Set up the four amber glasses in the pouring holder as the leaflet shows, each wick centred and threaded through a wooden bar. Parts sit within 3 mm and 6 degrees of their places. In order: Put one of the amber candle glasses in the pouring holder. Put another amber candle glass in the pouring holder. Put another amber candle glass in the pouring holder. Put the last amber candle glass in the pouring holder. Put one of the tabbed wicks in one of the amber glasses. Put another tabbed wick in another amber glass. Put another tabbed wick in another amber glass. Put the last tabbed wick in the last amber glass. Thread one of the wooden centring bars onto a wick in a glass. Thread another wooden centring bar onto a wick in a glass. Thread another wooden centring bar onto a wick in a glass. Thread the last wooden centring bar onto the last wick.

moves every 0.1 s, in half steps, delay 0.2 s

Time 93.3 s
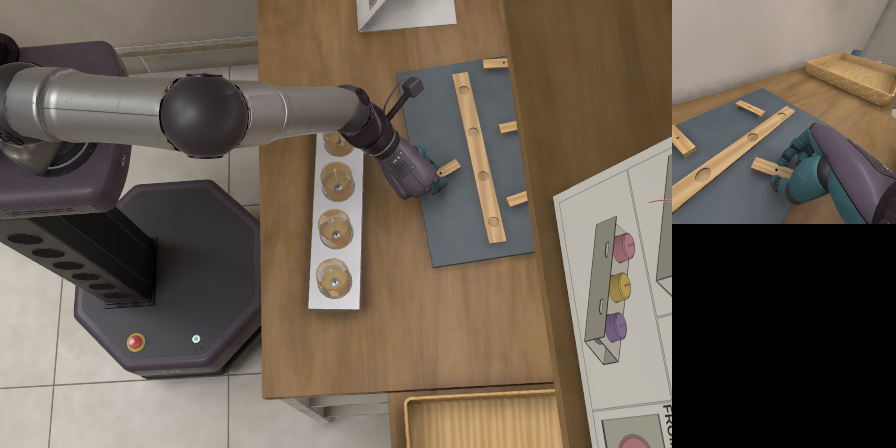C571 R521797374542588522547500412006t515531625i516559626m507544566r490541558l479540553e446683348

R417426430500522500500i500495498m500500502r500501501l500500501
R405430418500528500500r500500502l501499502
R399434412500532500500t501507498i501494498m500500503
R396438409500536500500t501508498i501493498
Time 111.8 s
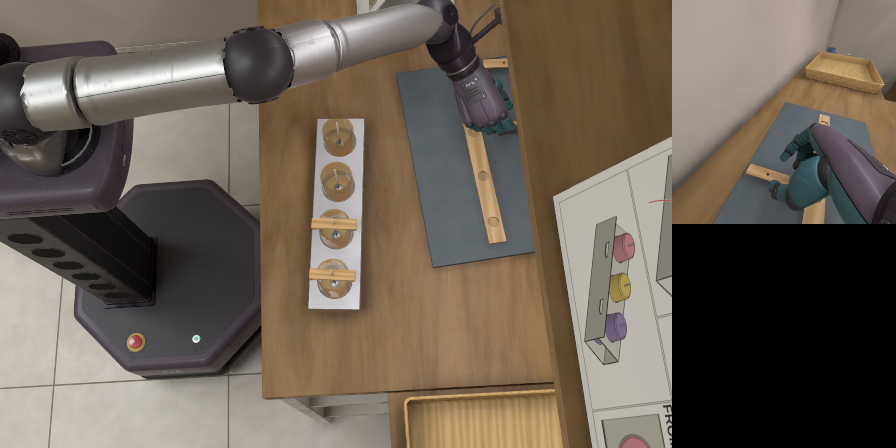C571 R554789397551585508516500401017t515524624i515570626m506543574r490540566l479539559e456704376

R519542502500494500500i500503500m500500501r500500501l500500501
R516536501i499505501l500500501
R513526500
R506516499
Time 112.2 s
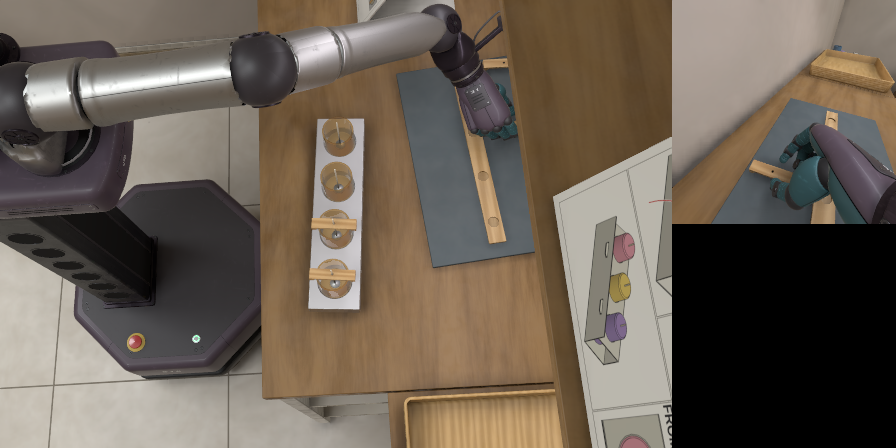C571 R557794397551585510519500402014t515526624i516567625m506543574r490540566l479539560e457708378

R502508499
hold
hold
hold
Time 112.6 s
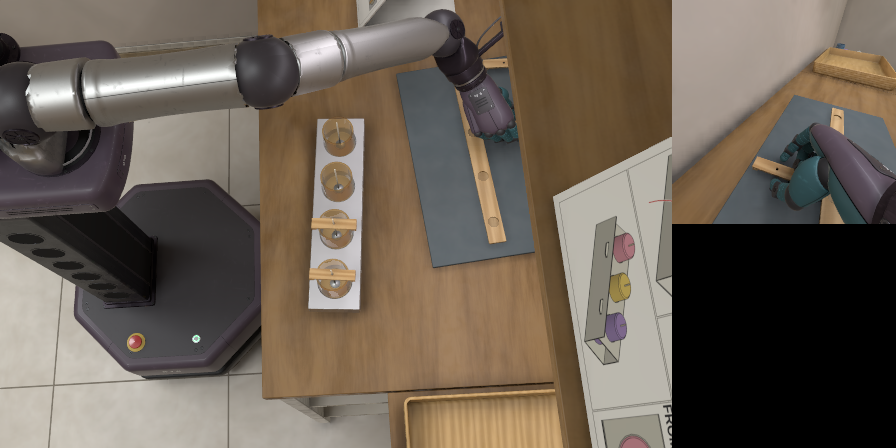C571 R559797397551585510520500402015t515525624i515569625m506543574r490540566l479539560e457713379

Rt500504500i500495500
hold
Ri500495500
Rt500503501i501494500
Rt500503501i501494500
Rt499503500i500494500
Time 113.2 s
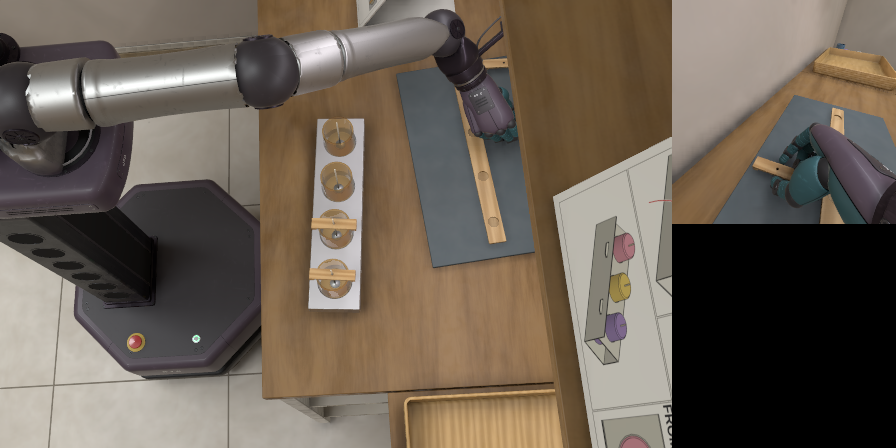C571 R559797397551585510520500402010t515529624i515564626m506543574r490540566l479539560e457713379

Rt500502499i500498499
Rt500506498i501494498m500500499r500500499l500500499
Rt500510497i501491497m500500497r500500497l501500497
Rt500508498i501493498
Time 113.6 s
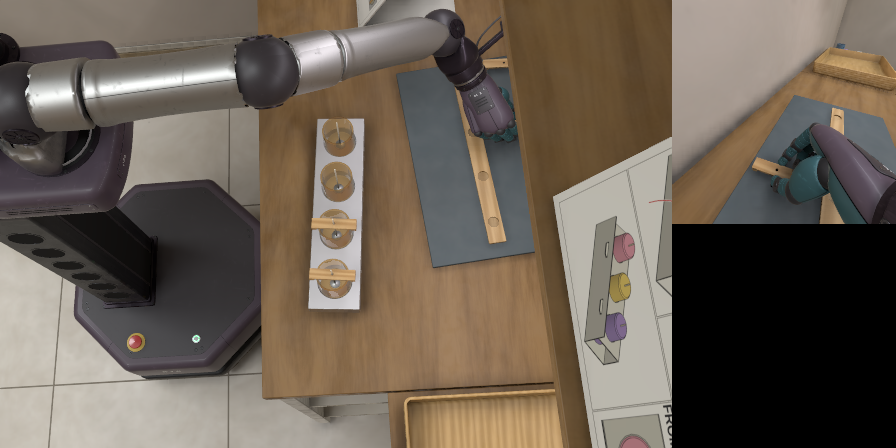C571 R559797397551585510520500402007t515530625i516560626m506543574r490540566l479539560e457713379

Rt500505499i501496499m500500497r500500497
Rt500504499i501496499m500500497r500500497l500500498
Rm500500497
Rt500505499m500500497r500501498l500501498
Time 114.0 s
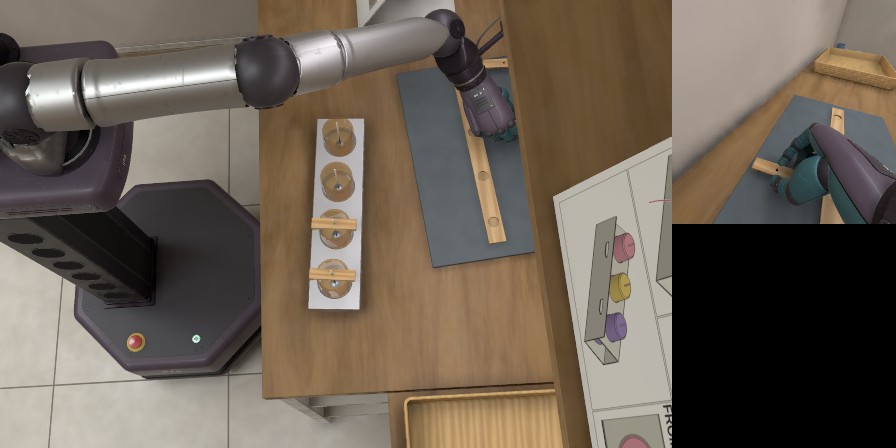C571 R559797397551585510520500402006t516531624i516560626m506544571r490540563l479539557e457713379

hold
hold
R487480496
R470460490500502500500
R440442479500504500500
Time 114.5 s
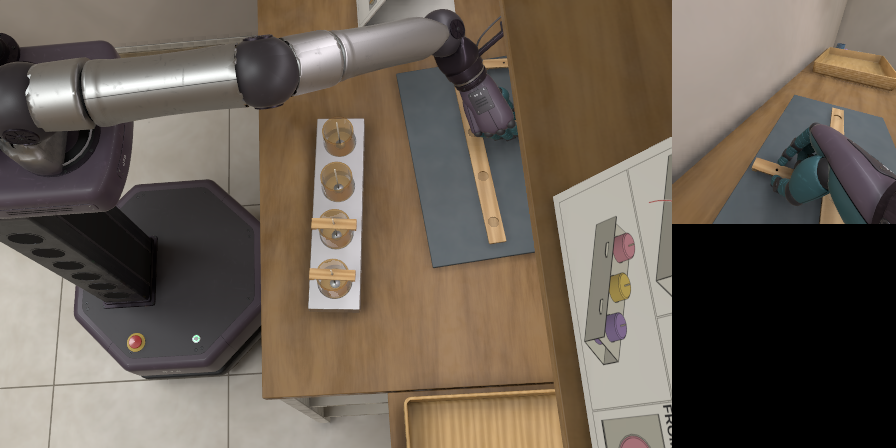C571 R559797397551585510520500402006t516531624i516560626m506544568r491541561l479540554e457713379

R410436469500506500500
R387438463500508500500
R376440460500512500500
R371446458500512500500t500507498i500494498r499501499
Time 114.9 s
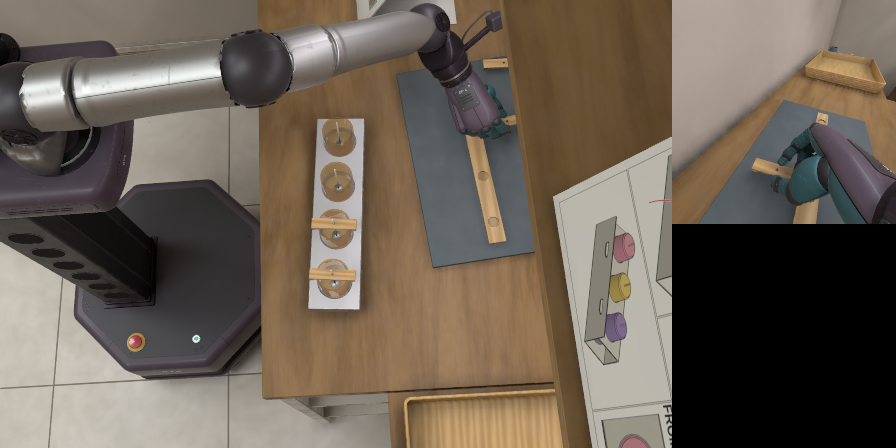C571 R550789395551585509518500402006t515531624i516560626m506544568r491541561l479540554e456702374

R368448457501514502500i501493498m500500499r499501498l500500499
R366452456501514502500t501508498m500501498l500501498e456412453
R366454456501514502500t501509498i501492497m500500497r500501498
R364456457500514500500m500500497r500501498l500501498
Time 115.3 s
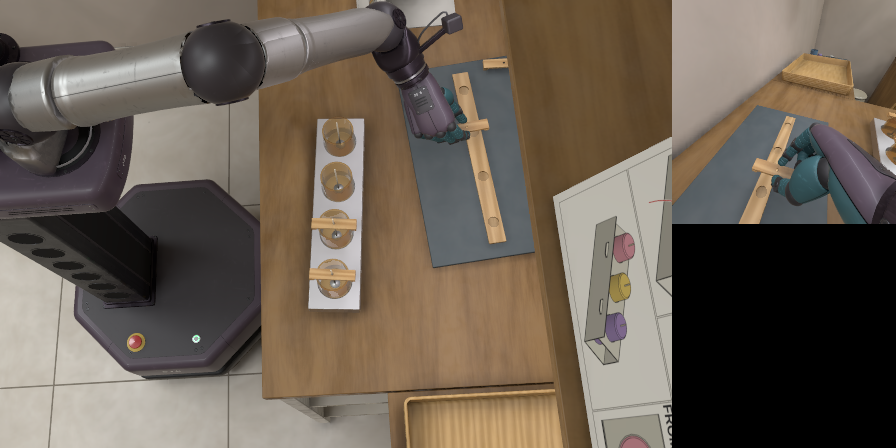C571 R527780387552585506510500401006t515531624i516560626m506544567r490542559l478541553e448680364

R364458457498514501500m500500497r500501498
R365460459498514501500m500501498r500501498
R365462459499514503500
R364464457501514502500
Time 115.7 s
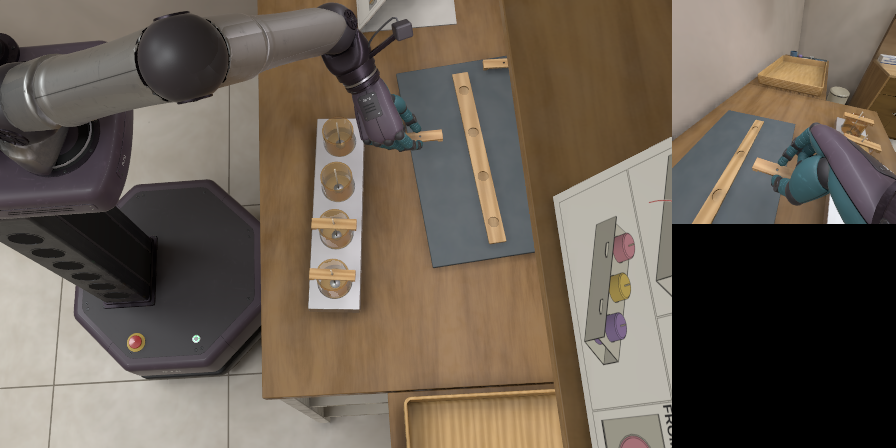C571 R509774382553585502504500400006t515531624i516560625m506544564r490542557l478542552e442671360

R366468456501514502500e439438477
R368472457500512500500e441446481
R379480460500510500500
R400490466
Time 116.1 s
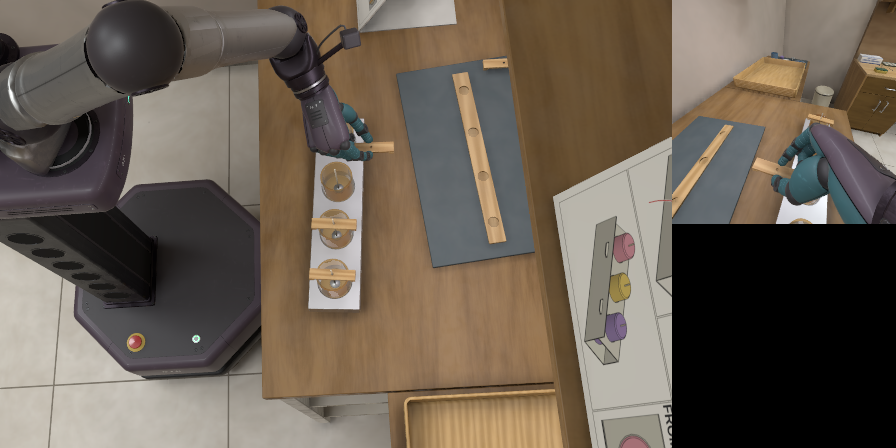C571 R488769375552585499497500400006t515531624i516560625m506545563r490543556l478542551e433660356

R427502474
R456506484
R478504491t501506499i501494499
Rt501504499i501496499m500499502r500499501l501500501
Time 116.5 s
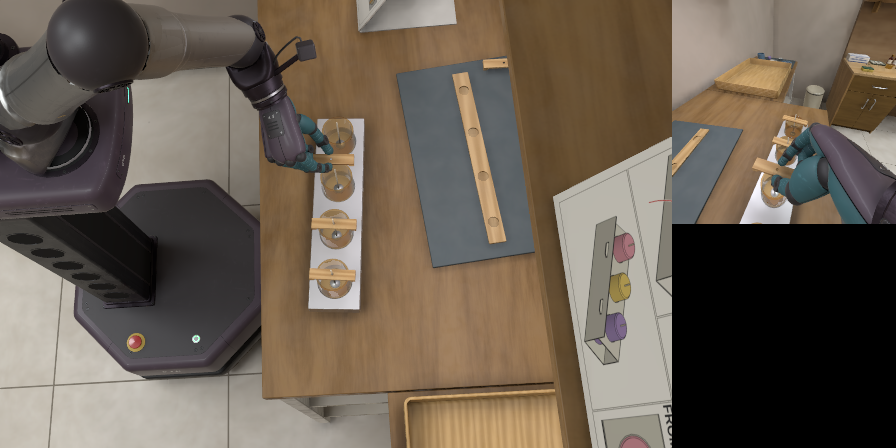C571 R474767370552585497494500400006t515531624i516560625m506545563r490543556l478542551e426653354

Rm500499503r500499503l501499502
Rm500499504
Rr500499502l500499502
R500500500
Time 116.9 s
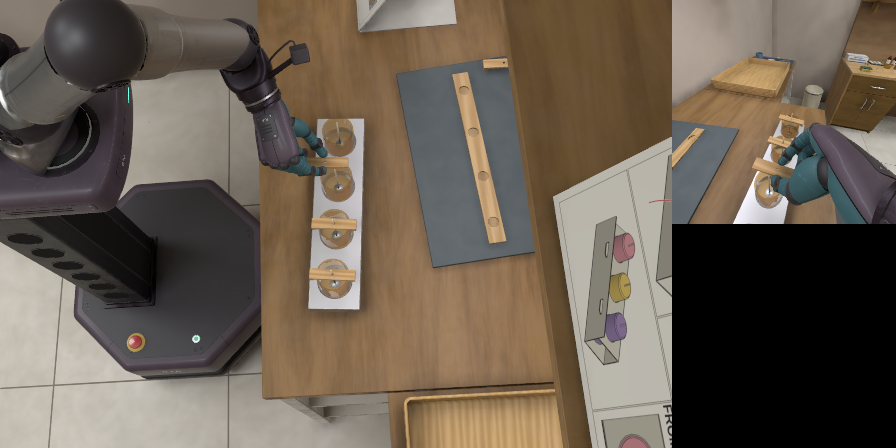C571 R472768370552585497494500400006t515531624i516560625m506544565r490542558l479541553e425653354

R506506499
R513514500
R518522500
R516526501
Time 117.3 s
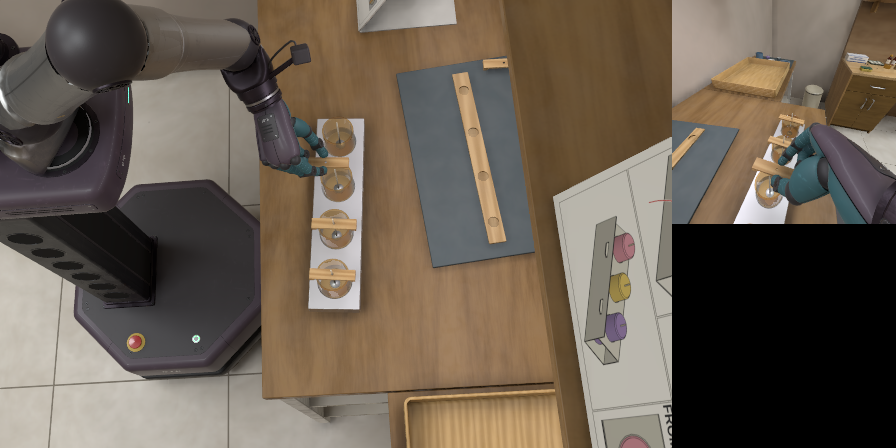C571 R472768370552585497494500400006t516531624i516560625m506544567r490541560l478540554e425653354

R511530499
R505532497
R501534497
R499534498
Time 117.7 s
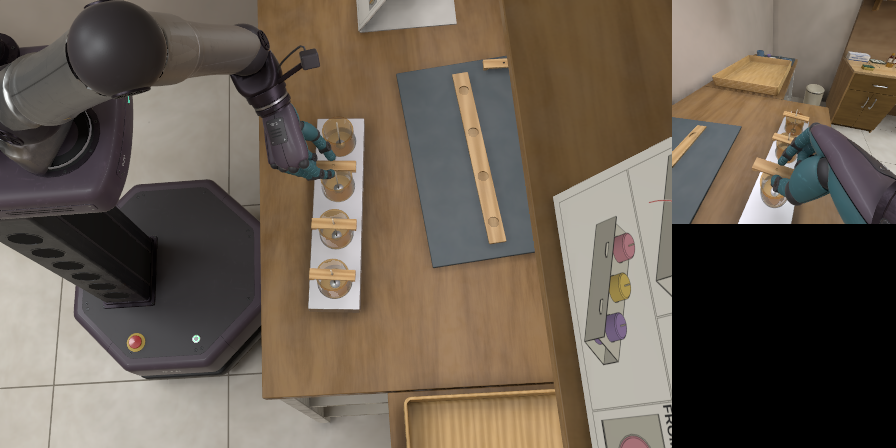C571 R475773370552585497493500400006t516531624i516560625m506544567r490541560l478540554e429657354

R497534499
R497532499
R497528499
R499522498
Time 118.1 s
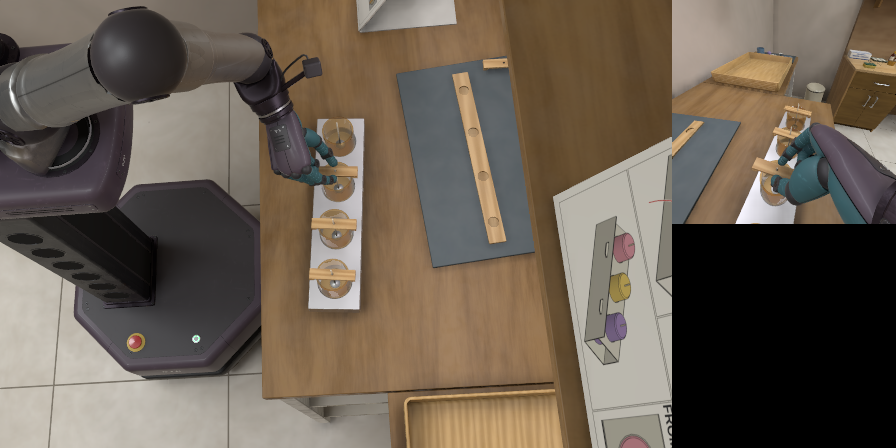C571 R475778370552585497494500400006t516531624i516560625m506544567r490541560l478540554e434661355

R499516498
hold
hold
hold
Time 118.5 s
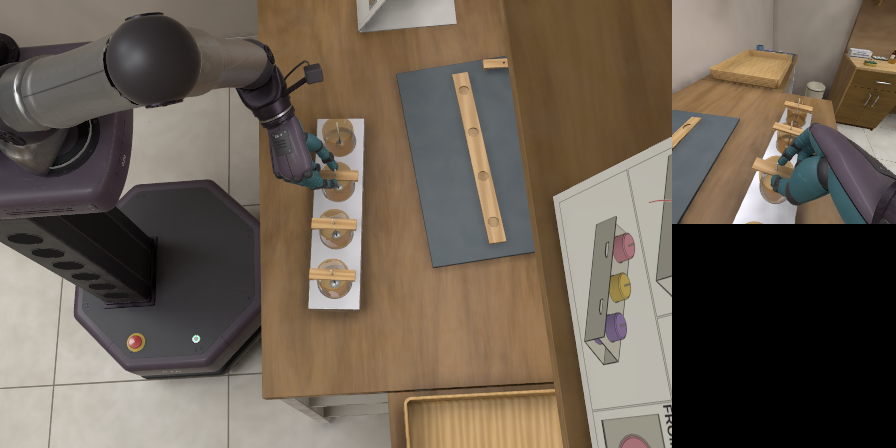C571 R475782369552585497493500400006t516531624i516560625m506544567r490541560l478540554e437664355

hold
R497498499t500502499i500498499
Rt499500500i500499500
Rt500498500i500502500
Rt500498500i500502500
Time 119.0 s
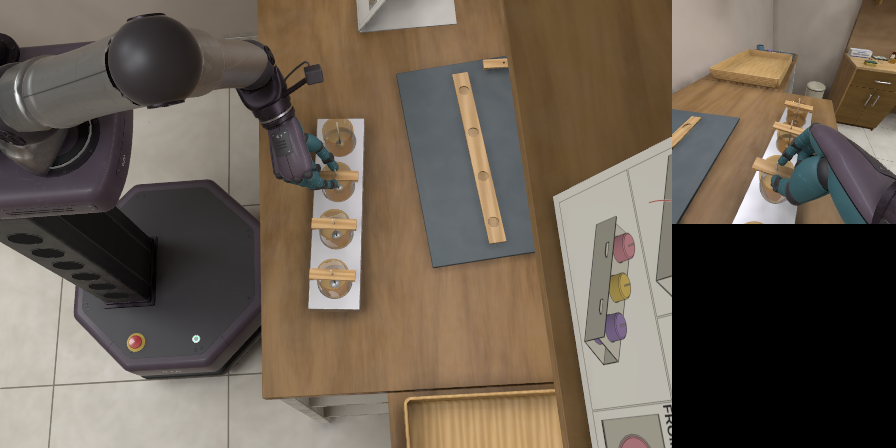C571 R475782369552585497494500400006t516531624i516560625m506544567r490541560l478540554e437665355

Ri500502500
Ri499502500
Rt500501500m500500502r500500502l500500502
Rt500501500r500498503l500500503
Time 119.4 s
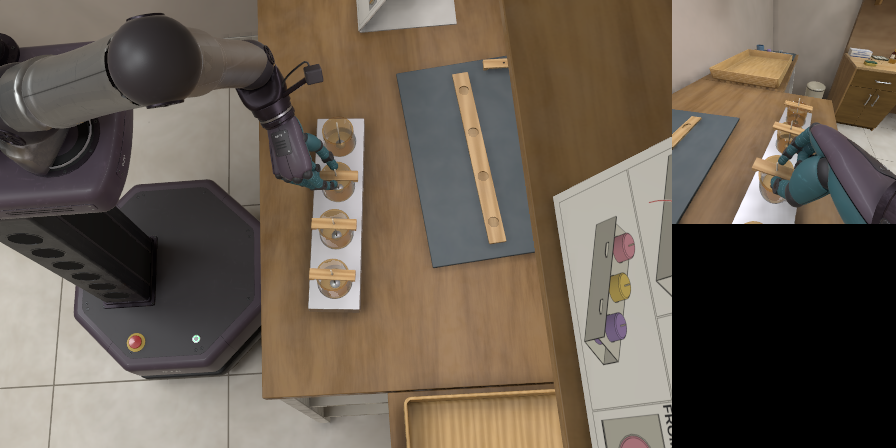C571 R475782369552585497494500400010t515528624i516563626m506544567r490541560l478540554e437665355

Rm500500502r500498503
Ri500501500m500500502r500500502
Rm500500502r500500502l500500501
Ri500501500m500500502
Rm500500502r500500501
Ri499501500m500500502l501499501
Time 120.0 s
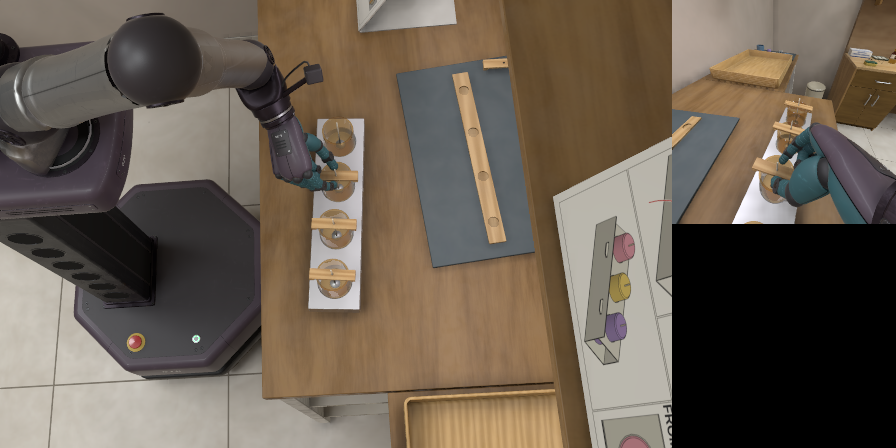C571 R475782369552585497494500400009t515529624i516564625m506543571r490540564l478540558e437665355

hold
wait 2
R499472498i500501500
R500446500t500494500i500508500r500500501e464460491
R516434510500494500500t500482500i500520500m500500501
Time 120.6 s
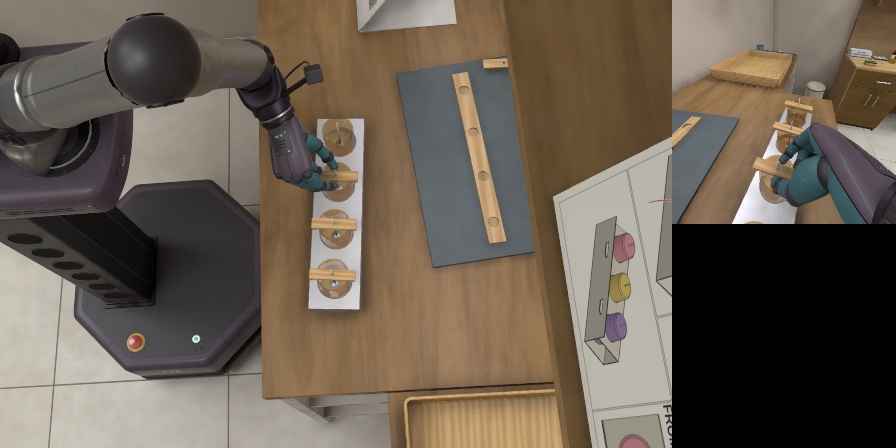C571 R475782369552585497494500400009t515529624i515564625m507543573r490540564l479539558e437665355

R536442522500488500500t500471500i500529500l500500501
R565464539500474500500t500471500i500526500m500500501
R586482550500462500500i500516500r500500501
R593494556500452500500
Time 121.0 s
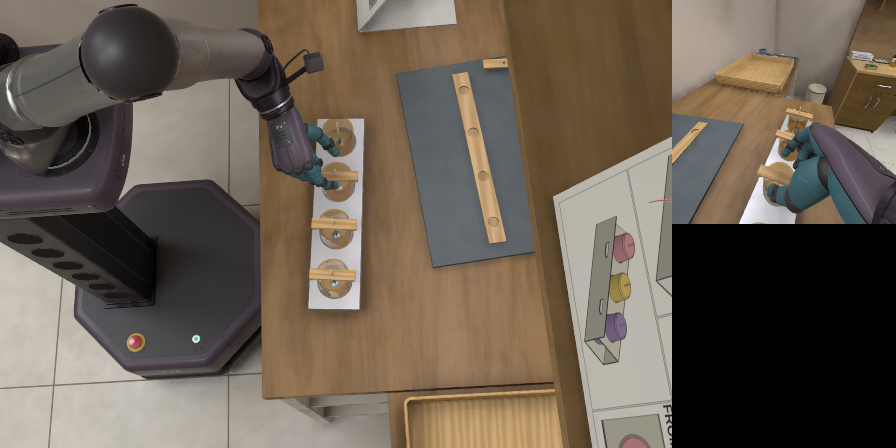C571 R477774371552585498496500400035t515514625i515583626m506543573r490540565l479539559e432659354

R593502556500448500500
R589506551499446498500
R585508549499446498500e515524486
R583508548501446497500
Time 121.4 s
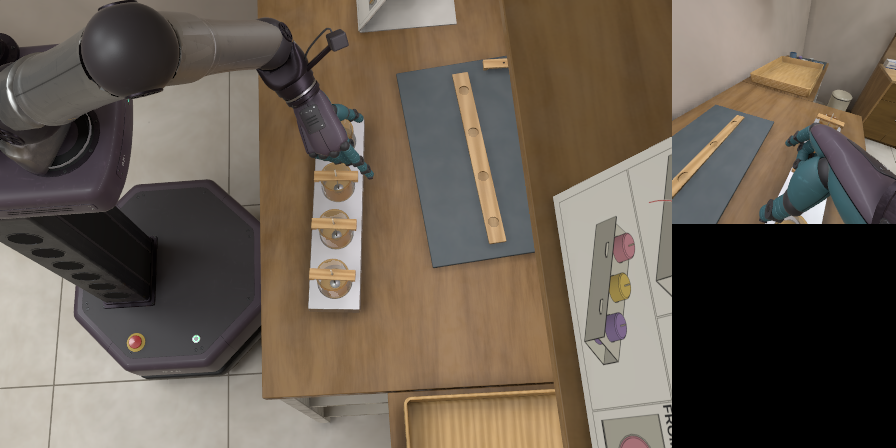C571 R491772379551586509518500402062t515494624i515599626m506543574r490540566l479539559e432659355

R580510547502446499500
R579510545502446499500
R576512544500444500500
R576512544500444500500
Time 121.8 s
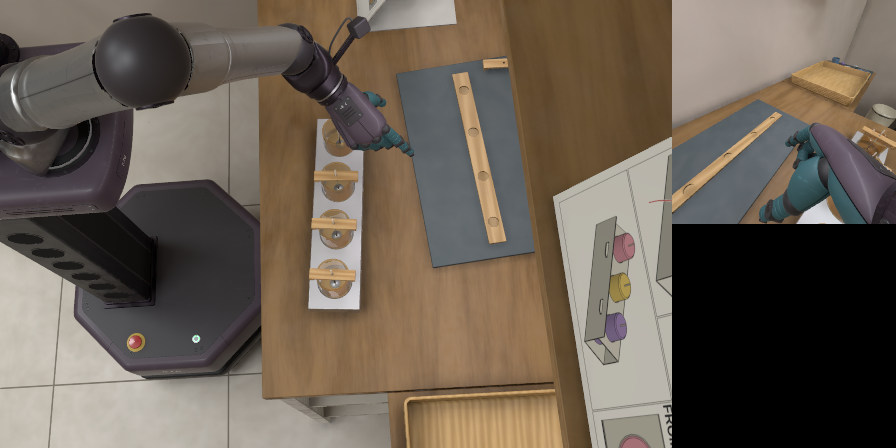C571 R506774389545586525548500412062t515494624i515599626m506543574r490540566l479539559e435664353

R575514542502444499500
R575514542502446499500
R575514542501446497500
R577514546501446497500
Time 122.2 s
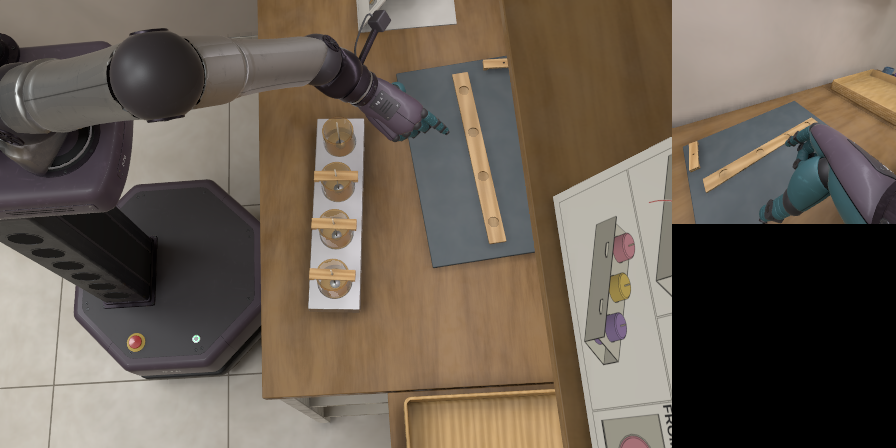C571 R517776396537586536569500428062t515494624i515599626m506543574r490540566l479539559e437667351

R578516548501446497500
R581518549500446500500
R582522551500446500500
R585524553502446499500
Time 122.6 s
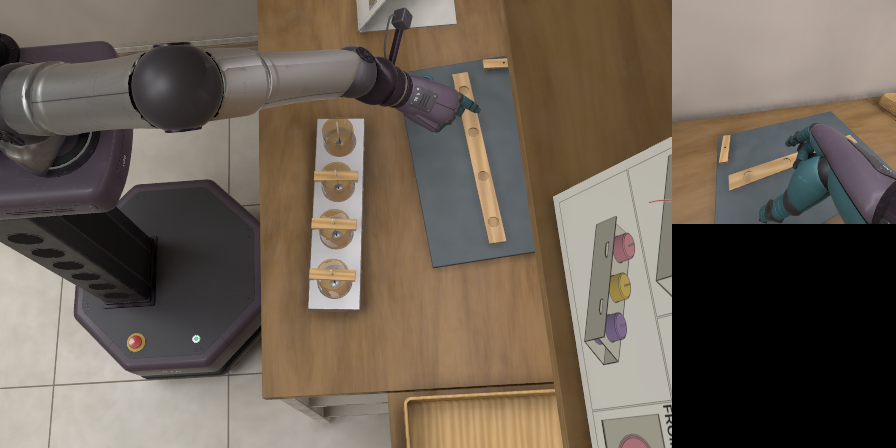C571 R528778403526585545587500451062t515494624i515599626m506543574r490540566l479539559e441673351

R590524558502446499500
R595526564502448499500
R593526569501450497500
R577528564499462498500
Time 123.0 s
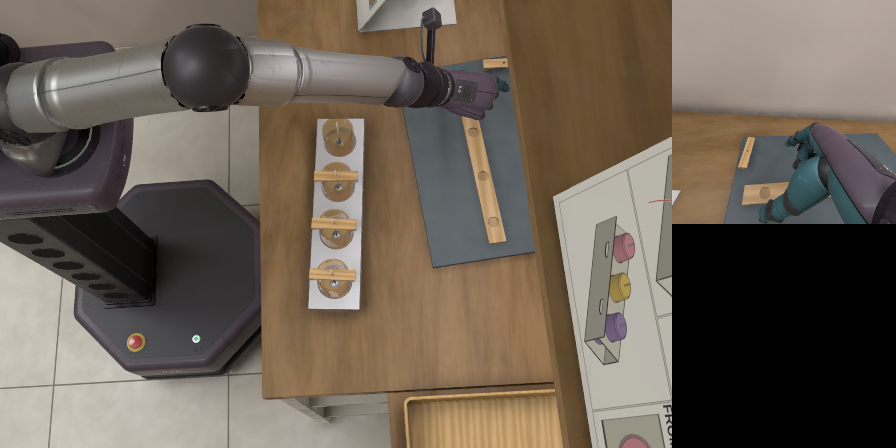C571 R541782411511585551597501478062t515494624i515599626m506543574r490540566l479539559e448680363

R556530552499476498500
R531522534500488500500
hold
hold
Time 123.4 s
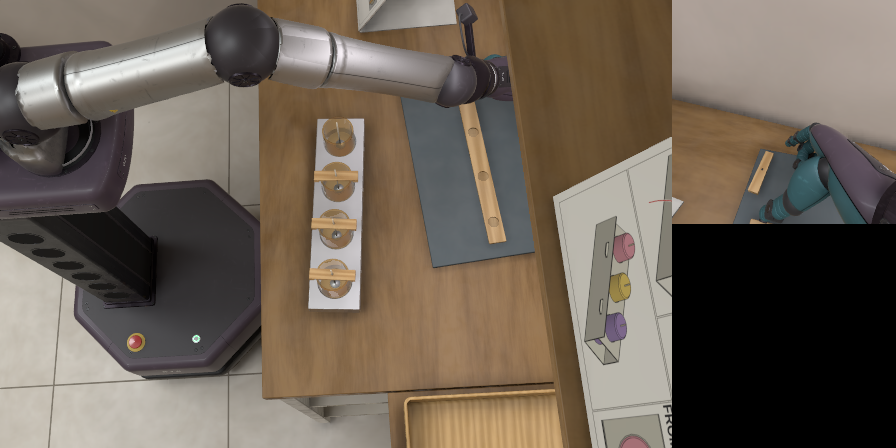C571 R554787421500585552600500500062t515494624i515599626m506543574r490540566l479539559e454695378

hold
hold
hold
R497512508500502500500t500502501
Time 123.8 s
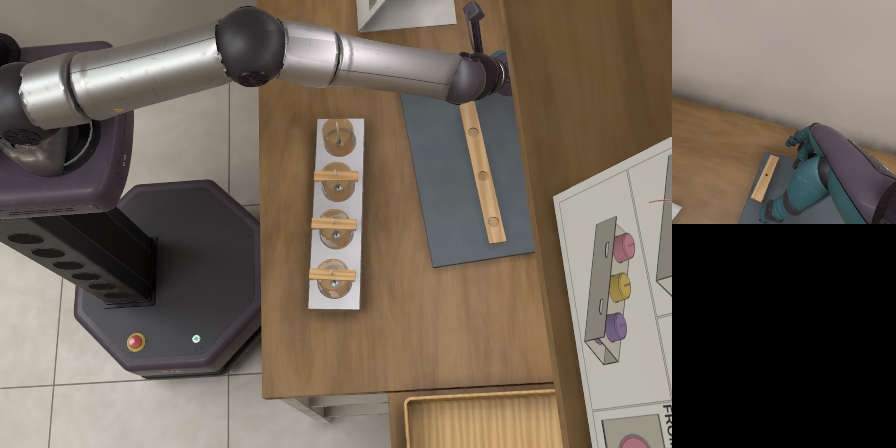C571 R556789423498585553600500503062t515494624i515599626m506543574r490540566l479539559e455699381

R495526516t500507501i500496501m500500499r500501498l500500499
R494538523500504500500t500501500i500501500m500500501r500501500l501500500
R493542526t500504501i500497501m500500499r500500499l500500499
R496536522t500505501i500495501m500500497r500500497l500500497
R496528518l501500497
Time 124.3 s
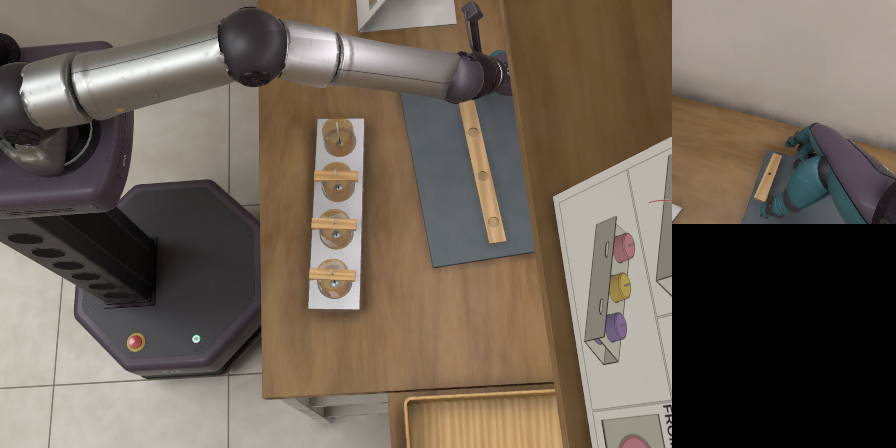C571 R556793426499585552600501501058t515498625i515598626m506543574r490540565l479539559e456702382

R496518511m500500497r500500497
Rt500502500m500500497r500500497l501501498
Ri500499500m500500497l500500498
Rm500500497r500500497l500500498
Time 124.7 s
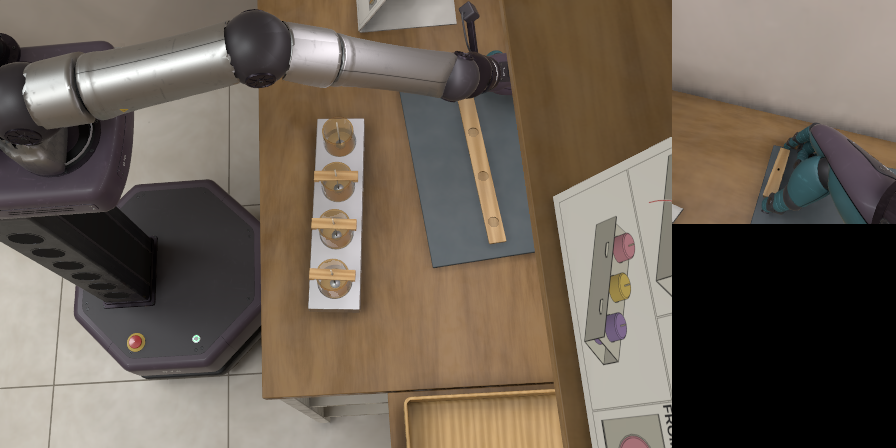C571 R556797429499585553600501501050t515503626i515593627m507544570r490540562l479539556e456705384

Ri500498500m500500497r500500497l500500498
Rt499502500m500500497l500501498
Rm500500497r499501498l500501498
Rt499503500
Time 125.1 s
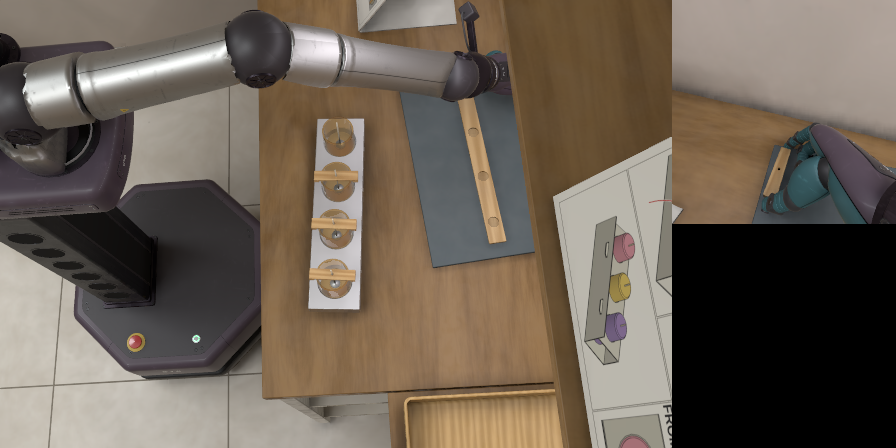C571 R556797429499585553600501501050t516503626i515592627m507544566r491540558l479540553e456706384

Rm500501498l500501499
Rr500501499l500501499
Rm500501499
Ri500498501r500502499
hold
R496496497
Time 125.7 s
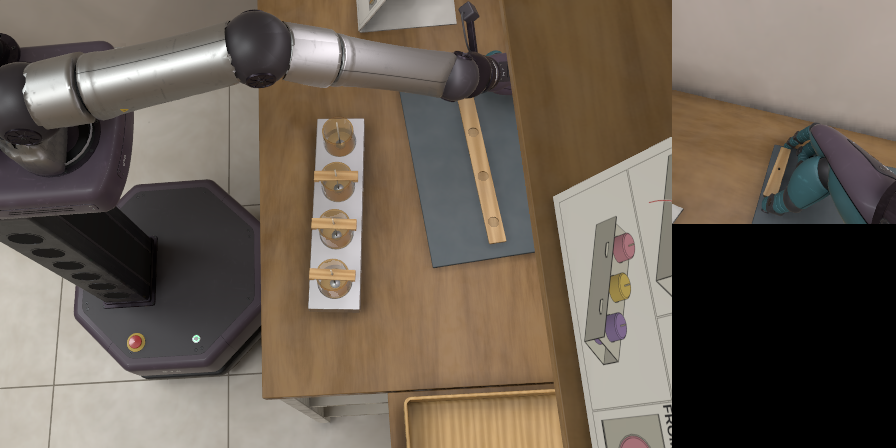C571 R556797429499585553600501501050t516503626i515592627m507545563r490542556l478542551e456706384

R487480493
R474460484
R450442467501502497500
R422436452
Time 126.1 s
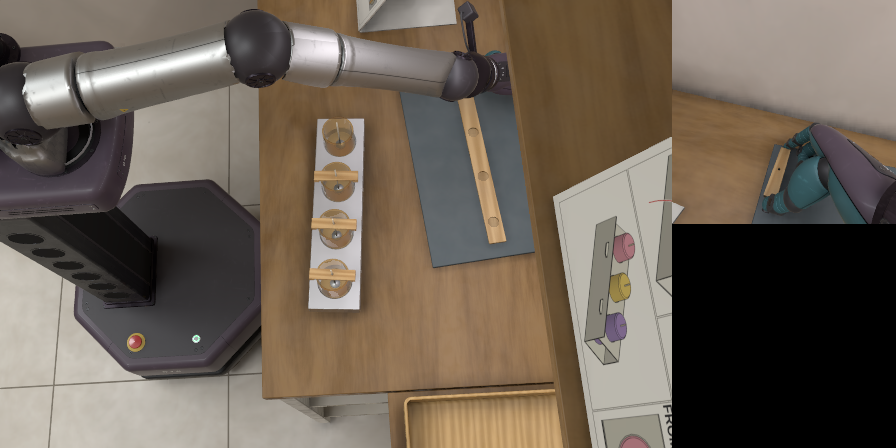C571 R555797429499585552600501501050t515503626i515592627m507545563r490543556l478542551e456705384

R400438441500502500500
R388442438
R382444436
R380448435500500500500t501503500
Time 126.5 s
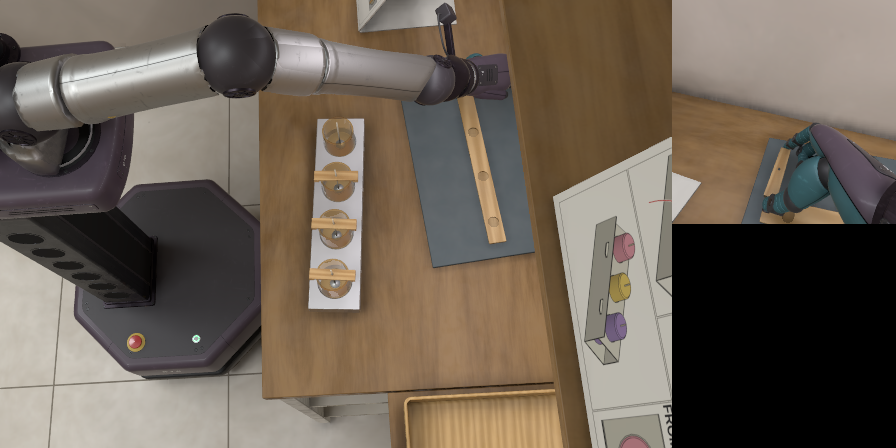C571 R544787421501585553600500499050t515503626i515592627m507545563r490543556l478542551e453690371

R379450434
R379452434500500500500
R379456434t500502500
R379458434500502500500e412472379
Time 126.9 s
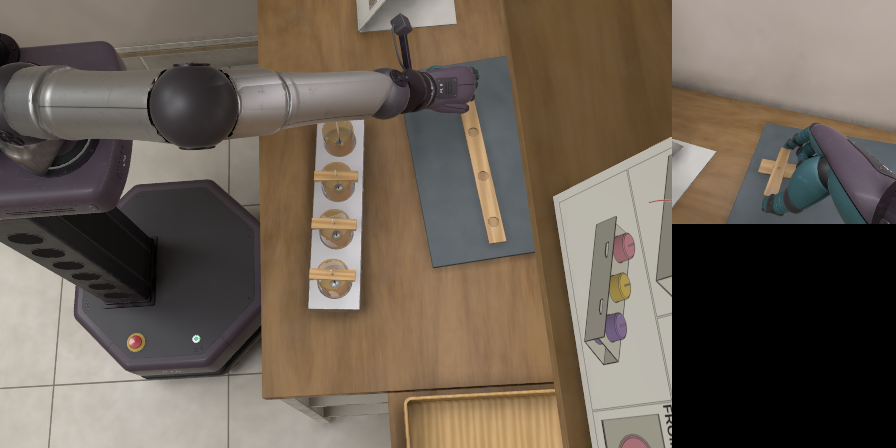C571 R526779411501585552600500498050t515504626i515592627m507545563r490543556l478542551e444679349

R377462435e406478386
R379462434e400478396
R376464433e394476410
R377468435501500502500t500503500e390474421
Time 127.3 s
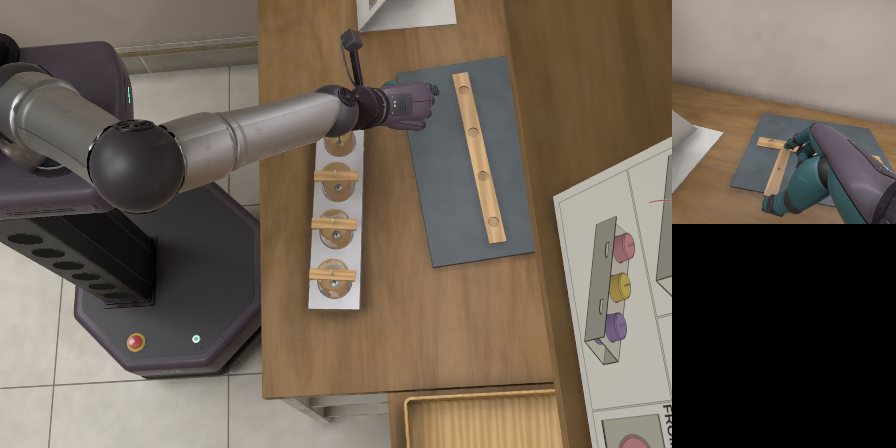C571 R507773401502585552600499497050t515503626i515592627m507545563r490543556l478542551e431674329

R381474437e389476431
R388480443501502502500e394482442
R409492454
R431502470
